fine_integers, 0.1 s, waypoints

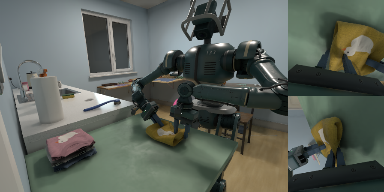R 386 -67 866, -1 77 -63, 1 -63 -77, 8. L 384 51 864, 0 -12 -99, 1 -99 12, 42. Base. Camera 897 369 1182, -66 -71 -23, -72 69 -5
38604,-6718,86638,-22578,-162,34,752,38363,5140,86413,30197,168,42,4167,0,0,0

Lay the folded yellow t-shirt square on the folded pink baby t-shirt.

38575,-6639,86579,-22590,-156,22,634,38361,5097,86034,30198,169,46,4167,10,-9,-2
